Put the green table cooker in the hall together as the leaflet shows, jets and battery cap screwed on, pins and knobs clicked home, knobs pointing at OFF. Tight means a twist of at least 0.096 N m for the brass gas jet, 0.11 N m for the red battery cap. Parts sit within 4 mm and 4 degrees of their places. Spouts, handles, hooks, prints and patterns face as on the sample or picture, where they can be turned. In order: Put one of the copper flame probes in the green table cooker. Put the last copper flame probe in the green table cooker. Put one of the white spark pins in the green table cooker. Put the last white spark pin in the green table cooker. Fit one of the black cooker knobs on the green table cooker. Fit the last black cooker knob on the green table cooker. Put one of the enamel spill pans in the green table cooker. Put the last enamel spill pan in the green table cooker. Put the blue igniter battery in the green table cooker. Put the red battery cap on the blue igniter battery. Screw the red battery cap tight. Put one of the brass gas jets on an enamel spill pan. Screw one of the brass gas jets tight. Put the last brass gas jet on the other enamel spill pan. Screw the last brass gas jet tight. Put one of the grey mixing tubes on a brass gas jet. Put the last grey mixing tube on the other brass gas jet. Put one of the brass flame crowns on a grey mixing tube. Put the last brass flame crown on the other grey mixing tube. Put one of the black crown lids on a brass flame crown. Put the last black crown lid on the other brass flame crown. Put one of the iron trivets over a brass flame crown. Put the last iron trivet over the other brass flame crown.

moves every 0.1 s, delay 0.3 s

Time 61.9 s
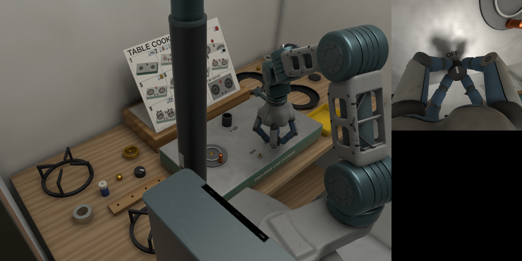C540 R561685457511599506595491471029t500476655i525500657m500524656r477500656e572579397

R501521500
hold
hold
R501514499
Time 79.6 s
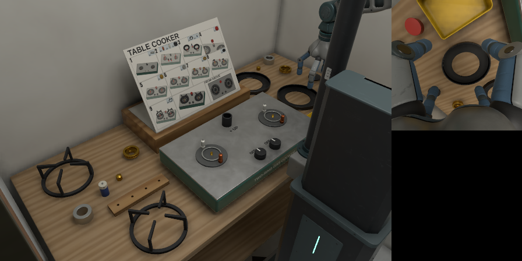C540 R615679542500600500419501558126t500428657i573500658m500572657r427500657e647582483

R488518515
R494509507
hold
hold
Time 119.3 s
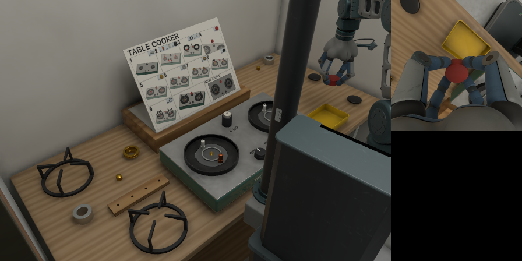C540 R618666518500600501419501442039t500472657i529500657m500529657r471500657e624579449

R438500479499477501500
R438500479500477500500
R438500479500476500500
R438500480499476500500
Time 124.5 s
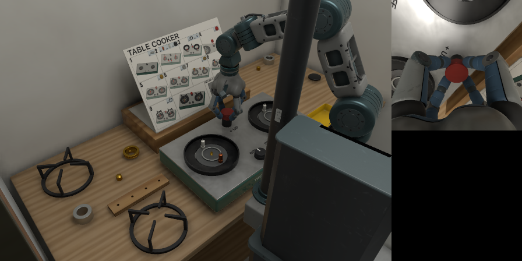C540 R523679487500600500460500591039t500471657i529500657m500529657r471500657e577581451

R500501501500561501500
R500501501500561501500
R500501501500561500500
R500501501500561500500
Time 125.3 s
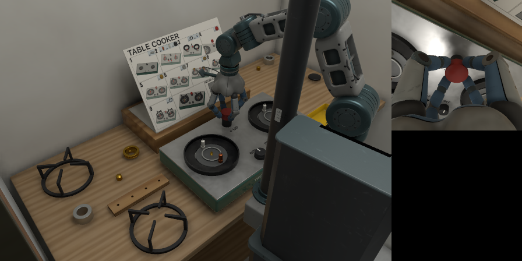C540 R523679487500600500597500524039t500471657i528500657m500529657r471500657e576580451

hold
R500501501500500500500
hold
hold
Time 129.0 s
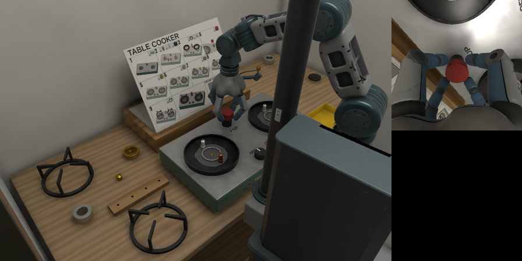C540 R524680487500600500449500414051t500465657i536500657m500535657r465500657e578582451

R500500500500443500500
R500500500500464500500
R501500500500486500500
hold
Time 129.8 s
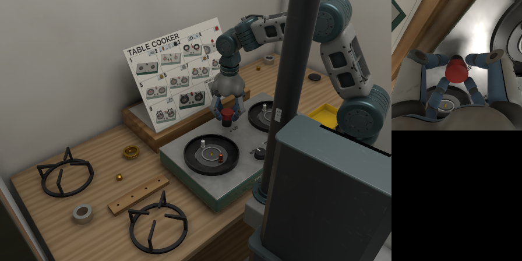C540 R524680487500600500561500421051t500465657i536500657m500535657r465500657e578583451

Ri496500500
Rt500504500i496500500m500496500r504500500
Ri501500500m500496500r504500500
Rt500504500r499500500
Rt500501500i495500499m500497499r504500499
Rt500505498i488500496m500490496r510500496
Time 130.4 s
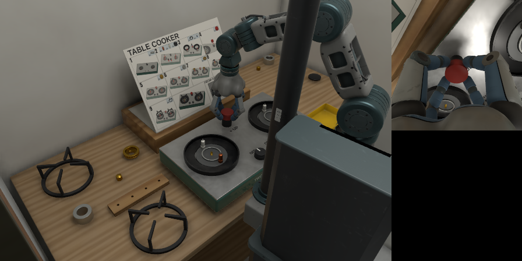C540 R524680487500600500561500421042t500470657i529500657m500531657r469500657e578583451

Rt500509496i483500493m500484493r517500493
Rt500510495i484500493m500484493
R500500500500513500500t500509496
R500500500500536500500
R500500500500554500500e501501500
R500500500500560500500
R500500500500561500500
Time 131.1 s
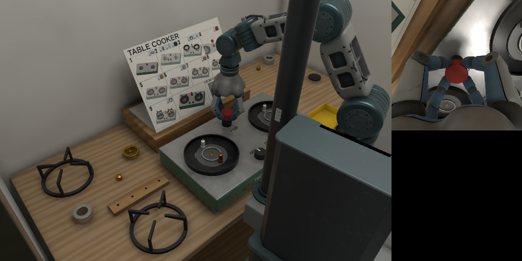C540 R524680487500600500556500417038t500472656i528500657m500529657r470500657e578583451

R499500500500561500500
R499500500500561500500
R499500500500561500500
R499500501500561500500
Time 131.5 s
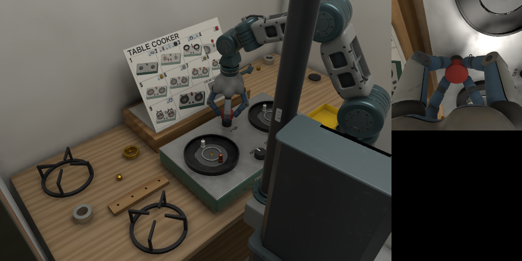C540 R524680487500600500490500401038t500472656i528500657m500529657r470500657e578583451

R499500501501561500500
R500500501501561500500
R500500501500561500500
R500500502500561500500
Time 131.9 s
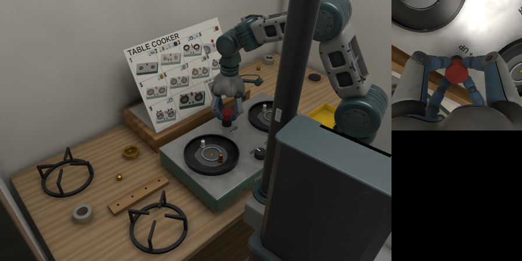C540 R524680487500600500411500454038t500472656i528500657m500529657r471500657e577582451

R500500502500561500500
R500500501500561500500
R500500501500561500500e502501500
R501500501500561500500
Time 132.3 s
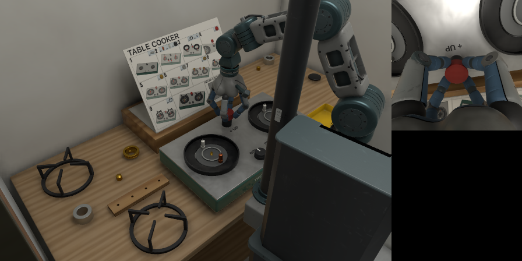C540 R524680487500600500408500538038t500472656i528500657m500529657r471500657e577581451

R501500501500561500500
R501500501500561500500
R501500501500561500500
R501500501500561500500
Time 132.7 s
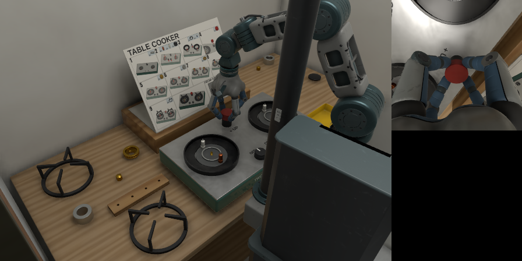C540 R523680487500600500470500595038t500472656i528500657m500529657r471500657e576581451

R501500501500561500500
R501500500500561500500
R501500500500561500500
R501500500500561500500m499485494
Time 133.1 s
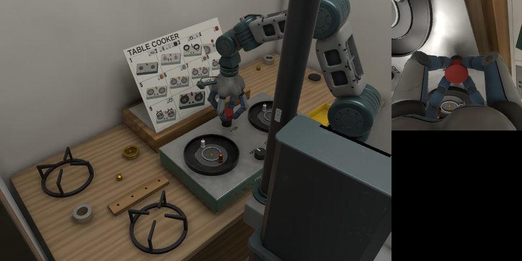C540 R523680487500600500554500584038t500472656i528500657m500529657r470500657e576581451

R501500500500561500500m499485494
R501500500500548500500m499485494
R501500500500524500500m499485494
R500500500500507500500m498485494
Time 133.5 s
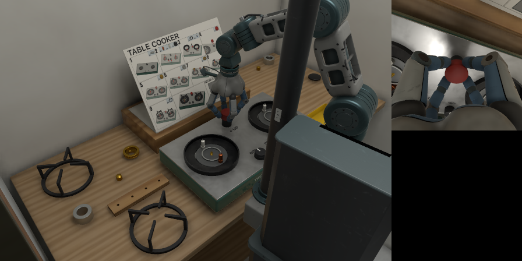C540 R523680487500600500599500513038t500472656i528500657m500529657r470500657e575580451

Rm498485494
Rm498485494
Rt500507498i488500496m499489496r512500496
R500499500500501500500t500502500i496500499m500496499r504500499
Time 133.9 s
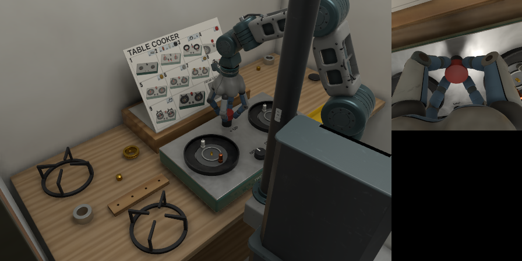C540 R524680487500600500595500469038t500472656i528500657m500529657r470500657e575579450

R500499500500502500500t500499500i501500500m500501500r499500500
R500500500500501500500t500497500i503500500m500503500r497500500
R501500499500494500500t500496500i504500500m500504500r496500500
R501500499500474500500t500497500
R500499500500454500500t500498500i504500500r499500500
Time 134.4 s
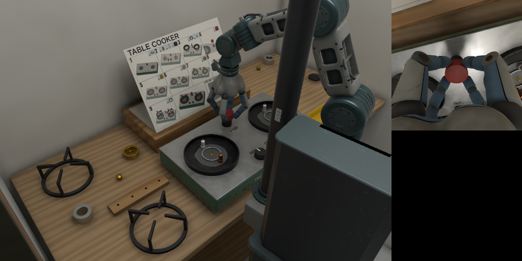C540 R524680487500600500595500468040t500471657i528500657m500530657r470500657e575579450

R500500500500444500500t500498500r499500500
R500500500500442500500i503500500m500501500
R500500500500442500500t500498500m500501500r499500500
R500500500500445500500m500501500
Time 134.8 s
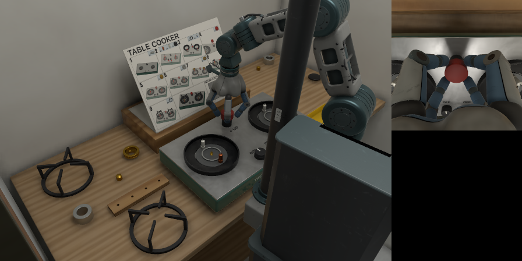C540 R524680487500600500600500501048t500467657i532500657m500534657r466500657e575579451

R500500500500464500500
Rm500501500
hold
hold
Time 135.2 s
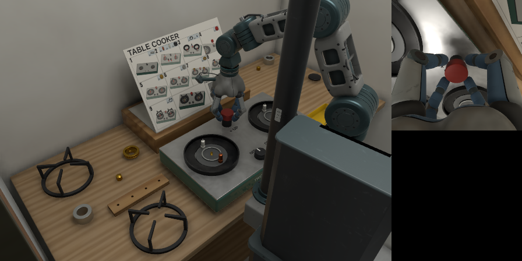C540 R523680487500600500574500567051t500465657i535500657m500535657r465500657e575580451

Rt500509500i495500500m500495500r504500500
Rm500495500
Rt500504500i495500500r504500500
Rt500498500i495500500m500495500r504500500
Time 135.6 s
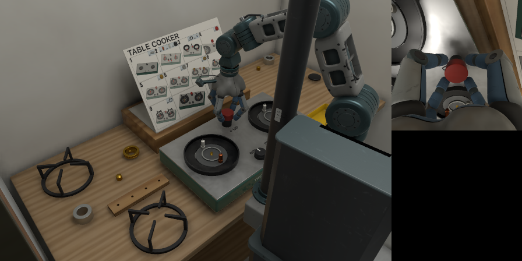C540 R523680487500600500558500582052t500465657i535500657m500535657r465500657e576580451

Ri495500500m500501500r501500500
Rt500506498i494500498m500495498r505500498
Rt500511497i488500495m500488495r512500495
Rt500514495i483500492m500483493r517500493
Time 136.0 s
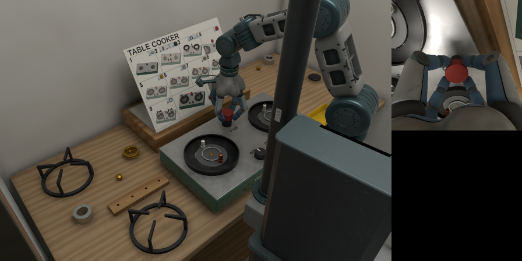C540 R523680487500600500558500582043t500469658i530500658m500531658r469500658e575580451

R501500500500509500500t500512496
R501500500500525500500
R501500500500538500500
R501500500500543500500
R501500500500544500500e501501500
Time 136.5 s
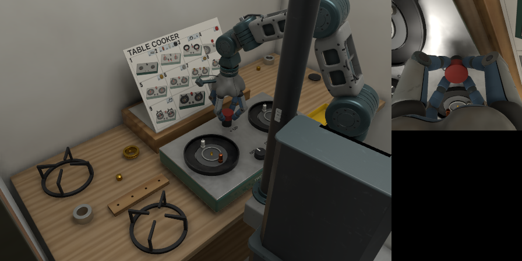C540 R523680487500600500561500579040t500471657i528500657m500530657r470500657e575580451

R501500500500543500500
R501500500500538500500
R501500500500529500500
R501500500500522500500
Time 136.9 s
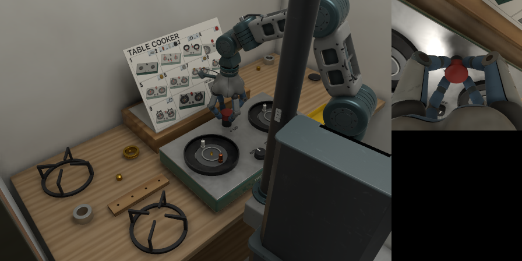C540 R523680487500600500595500533040t500471657i528500657m500530657r470500657e575580451

R500500500500520500500
R500500500500516500500
hold
hold
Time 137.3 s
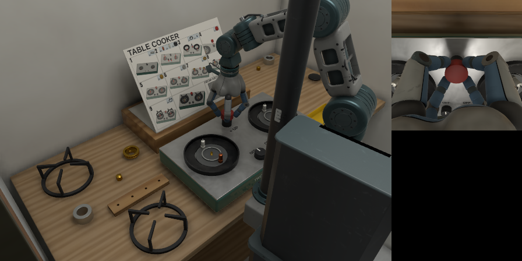C540 R524680487500600500600500492040t500471657i528500657m500530657r470500657e575580451

hold
R500499500t500506498i492500497m500492497r508500497
Rt500499500i500500499m500499500r501500500
R500498500t500498500i502500500m500502500r498500500
Rt500496500i504500500m500504500r496500500
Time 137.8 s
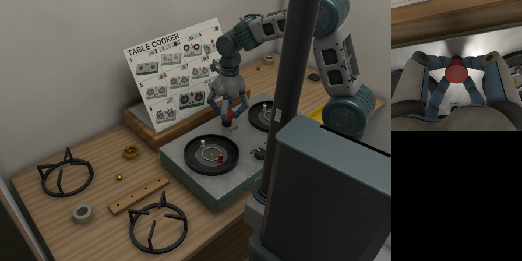C540 R524680487500600500597500475040t500471657i529500657m500530657r469500657e575579451

Rt500493500i508500500m500508500r493500500
R500498499t500493500r493500500
R501489499m500504500r496500500
R498479498r499500500
R484475492500496500500
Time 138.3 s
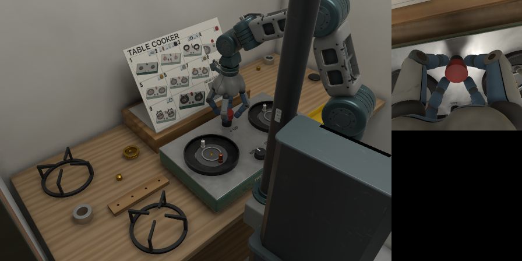C540 R524680487500600500597500475052t500465657i534500657m500535657r464500657e575579450

R469477483500491499500
R455485476500487499500
R448492472500485500500
R445497471500484500500
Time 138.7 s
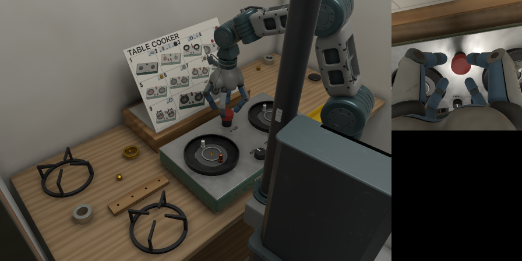C540 R520672485499600500598501479057t500462657i538500657m500538657r462500657e576578448

R444499471500484500500
R445500471500485500500
R445500470500485500500
R445500470500484501500
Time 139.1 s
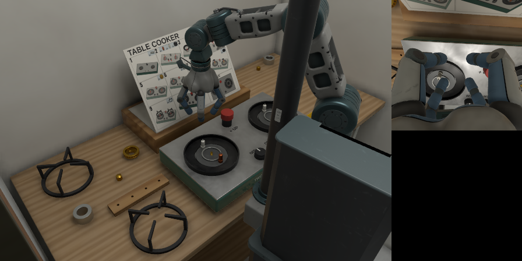C540 R498668474500600500600500500057t500462657i538500657m500538657r462500657e563580446

R445500470500484501500
R445500471500484501500
R445501471500484500500
R446505471500485500500
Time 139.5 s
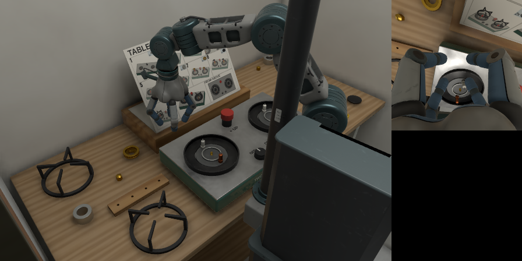C540 R475668461500600500597500523057t500462657i538500657m500538657r462500657e544585443

R447510471500485501500
R449519473501486501500
R453529475501487501500
R464540481500490501500
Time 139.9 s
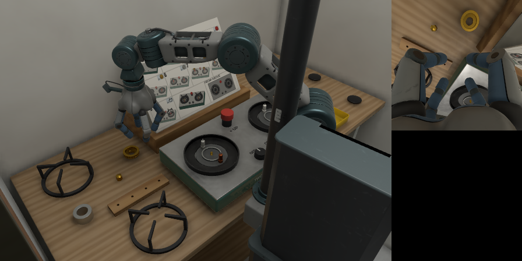C540 R452670450501600500590499544057t500462657i538500657m500538657r462500657e524595437

R476546488500493501500
R488540495500496501500
R494529498
R498514500
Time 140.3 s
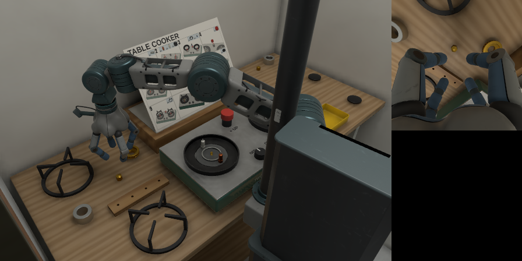C540 R435683440501600500581499558057t500462657i538500657m500538657r462500657e506610429

hold
R501500500
R501500500
hold
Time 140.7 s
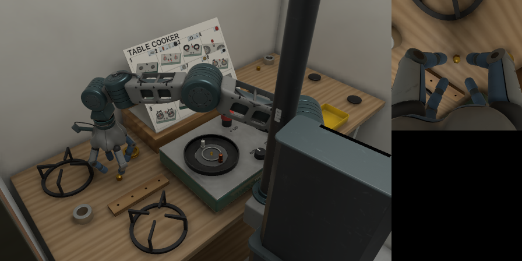C540 R432693439501600500580500560057t500462657i538500657m500538657r462500657e502617428

R500501500t500512500i489500500m500489500r511500500
R500502500
R500504500t500512500i489500500m500489500r512500500
R500505500t500502499i497500499m500497499r504500499e501506502
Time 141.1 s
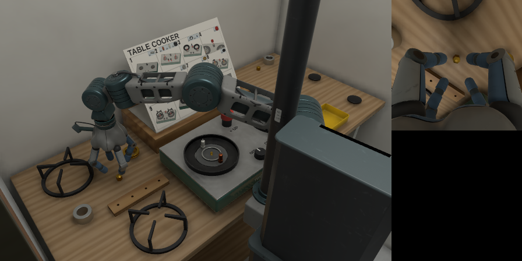C540 R432693439500600500580500560057t500462657i538500657m500538657r462500657e503616428

R500505500t500505498i491500497m500492497r509500497
R501505500t500502499i498500499m500498499r502500499
R500504500t500506499i493500498m500493498r507500498
R500505500500499500500t500508497i489500496m500489496r511500496
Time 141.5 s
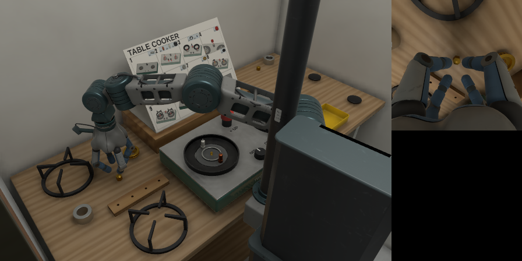C540 R432695439500600500580500560034t500474657i527500657m500527657r473500657e502618428

R500510500t500508497i487500495m500487495r513500495
R500520500t500498502i503500502m500503502r497500502
R500524500t500493504i509500505m500508505r491500505
R500522500i510500505r490500505
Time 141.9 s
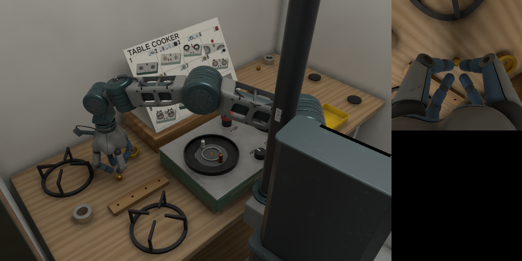C540 R432697439500600500579500561018t500482654i518500654m500518654r483500654e502619429

R501514499
R501506500t500499500
R500501500m500501500
hold
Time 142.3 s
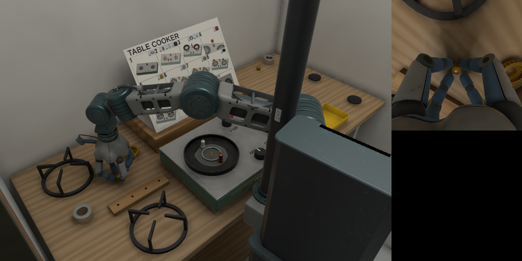C540 R432706439501600500579500561027t500477658i523500657m500523657r477500657e501623429

hold
Rt500505500i495500500m500495500r505500500
hold
Rt500505500i495500500m500495500r505500500
Rt500505500i495500500m500495500r505500500
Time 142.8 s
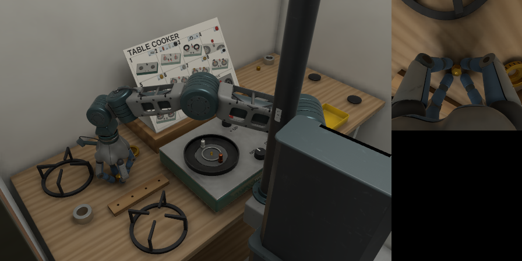C540 R432707439500600500579500561029t500476657i524500657m500524657r477500657e501623429

Rt500505500i495500500m500495500r505500500
Rt500501499i497500499m500498499r503500499
Rt500505497i491500495m500492495r509500495
Rt500509494i484500490m500485491r516500490
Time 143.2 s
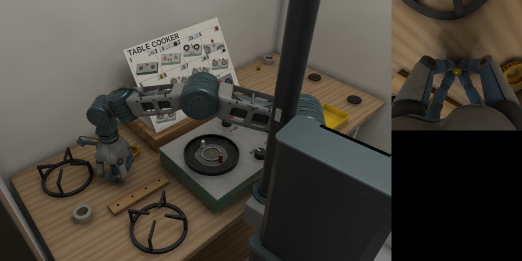C540 R432707439500600500579500561016t500483658i519500658m500518658r481500658e501623429

Rt500511494i482500489m500483490r518500489
R500498500t500510495i483500491m500484492
R500496500t500509495r517500491
R500487500m500485492
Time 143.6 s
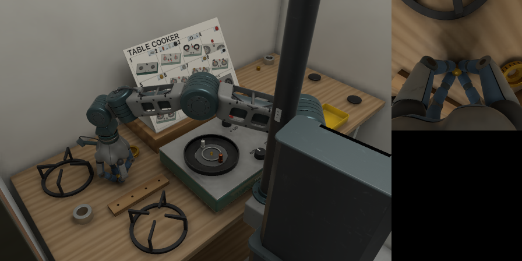C540 R432707439500600500579500561013t500484656i517500657m500516656r483500657e501623429

R502476500500499500500i483500491
R505460500500497500500
R510449501500496500500
R520445502500495500500
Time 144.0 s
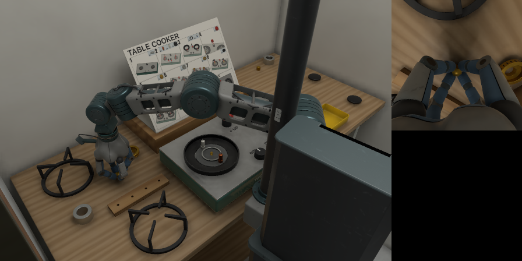C540 R432703439500600500579500561013t500484656i517500657m500516657r483500657e501622429

R531448503500494500500
R543457504500492500500
R552467505500491499500
R558480506500491499500
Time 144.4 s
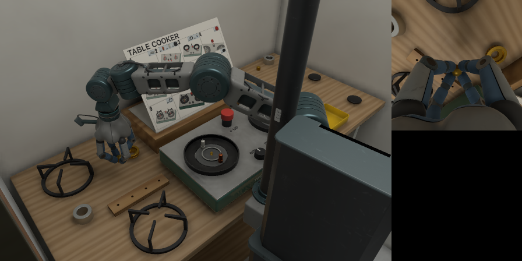C540 R438683440500600500575500566013t500484656i517500657m500516657r483500657e507610430

R561489507499491499500
R563496507499491499500
R564499506500491499500
R564500505500491499500
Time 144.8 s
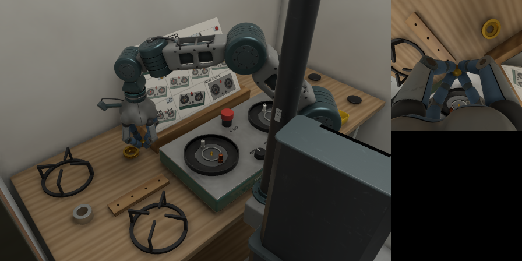C540 R459671442499600501566500575013t500484656i517500657m500516657r483500657e527593433

R563500506499491499500
R561500507499491499500
R557500506500491499500
R545500504500493499500
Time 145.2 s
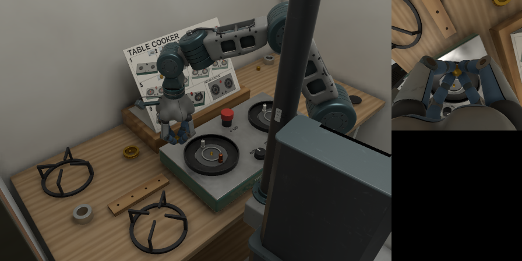C540 R485671444499600501556500583013t500484656i517500657m500516657r483500657e551582436

R530500503500496499500
R515501502499498499500
hold
R501500500500500499500t500508496m500484491
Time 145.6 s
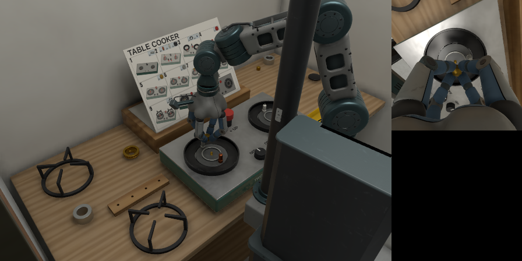C540 R506671446499600501547500588013t500484656i517500657m500516657r483500657e571576436

hold
hold
R499507500
R499515500
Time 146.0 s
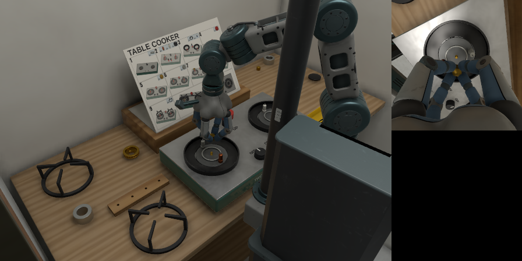C540 R509671447500600500546500589013t500484656i517500657m500516656r483500657e574576436

R499521500
R500523500
R500521500
R500517500
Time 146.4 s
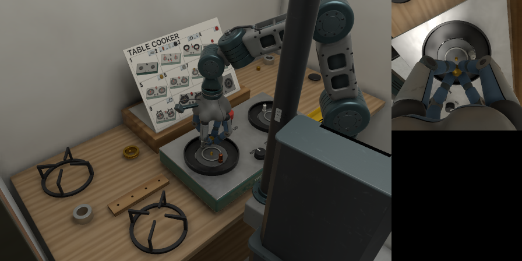C540 R508675447500600500546500589013t500484656i517500657m500516656r483500657e572576437

R500509500
hold
hold
hold
